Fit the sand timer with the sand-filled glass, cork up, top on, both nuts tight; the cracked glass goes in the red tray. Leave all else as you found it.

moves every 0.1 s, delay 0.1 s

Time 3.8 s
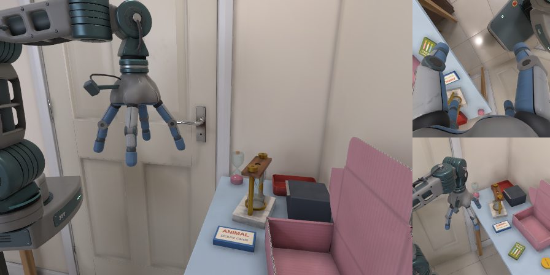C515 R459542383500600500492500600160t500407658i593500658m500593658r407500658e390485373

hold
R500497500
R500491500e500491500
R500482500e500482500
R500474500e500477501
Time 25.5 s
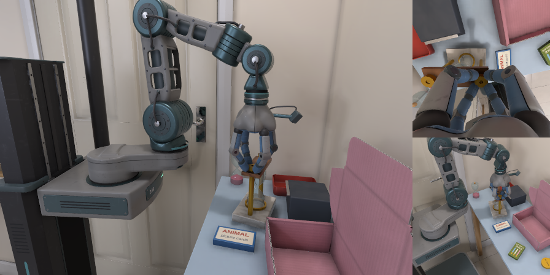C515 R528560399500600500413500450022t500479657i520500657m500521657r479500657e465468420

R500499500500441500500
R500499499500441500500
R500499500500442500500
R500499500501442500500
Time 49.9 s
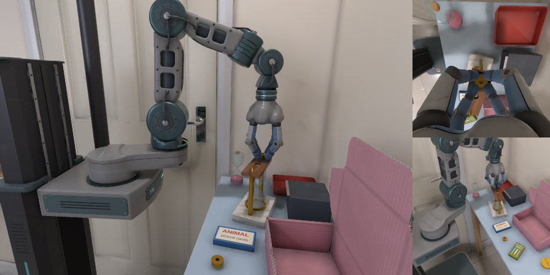C515 R541560424501600500571499430020t500480657i520500657m500520658r480500657e474468423

R500500500500442501500
R500499500500442501500
R500500500500441500500
R500500500500441500500
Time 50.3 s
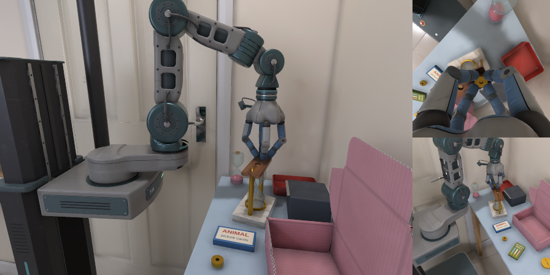C515 R541560424500600500600500508020t500480657i520500657m500520658r480500657e474468418

R500499500500442500500
R500500500500442500500
R500500500500441500500
R500499500500441500500
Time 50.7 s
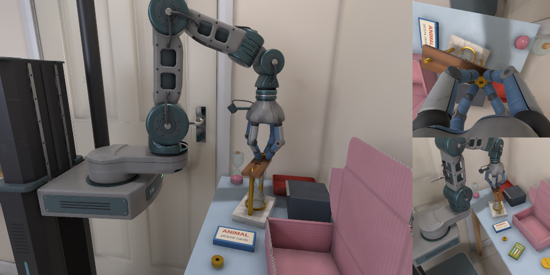C515 R541560424501600500568500573020t500480657i520500657m500520658r480500657e474468414

R500499500500442500500
R500500500500442500500
R500500500500441500500
R500499500500441500500
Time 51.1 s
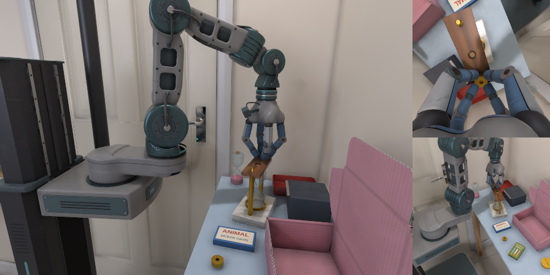C515 R541560424500600500489500599020t500480657i520500657m500520658r480500657e475468409

R500499500500441500500
R500500500500442499500
R500500500500442499500
R500499500500441500500
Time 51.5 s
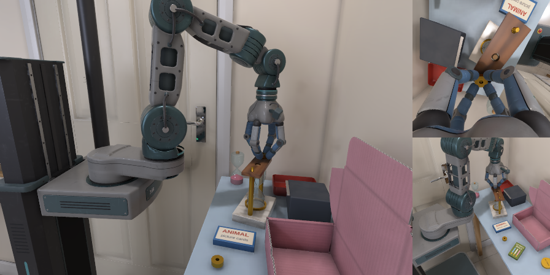C515 R541560423500600500418500557020t500480657i520500657m500520658r480500657e476468405

R500500500500447500500
R500500500500458500500
R500499500500472499500
R500500500500487500500
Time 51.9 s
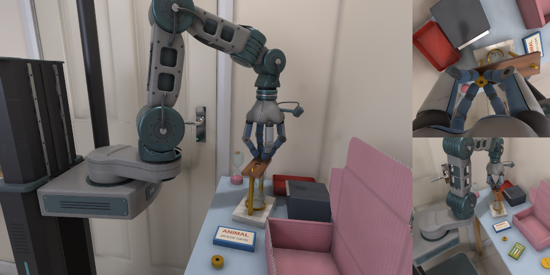C515 R541560423500600500401500488020t500480657i520500657m500520658r480500657e477468402

Rt500509496i486501493m501485493r512501494
Rt500508497i488501495m501488495r510501496
Rm501488495r510501496
Rt500506498i491501496m501490496r508501497
Rt500502499i497500499m500497499r503500499
Rt500499500i501500500m500501500r499500500
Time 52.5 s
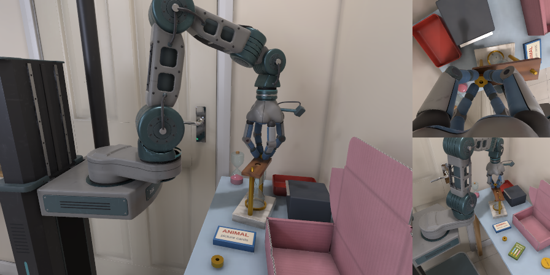C515 R541560423500600500401500485023t500479658i521500658m500521658r479500658e477468402

Rt500497500i503500500m500503500r497500500
Rt500495499i505500499m500505499r495500499
R500500500t500491499i509500499m500509499r491500499
Rt500494500i507500500m500507500r494500500
Rt500497500i504500500m500504500
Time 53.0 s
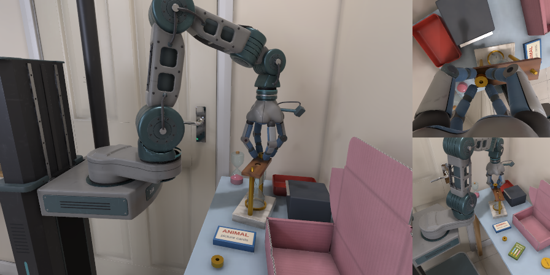C515 R541560423500600500401500485038t500471657i528500657m500528658r471500657e477468402

R500500500500502500500
R500500500500513500500
R500500500500526500500
R500500500500541500500
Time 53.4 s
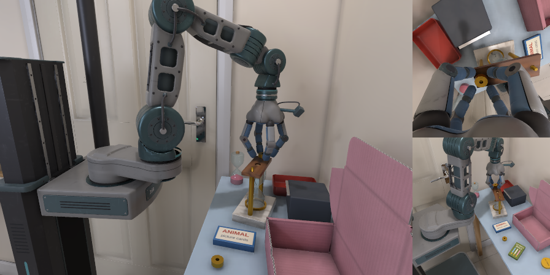C515 R541560423500600500400500498039t500471657i529500657m500529658r471500657e477468403

R500500500500553500500
R500500500500558500500
R500500500500558500500
R500500500500558500500
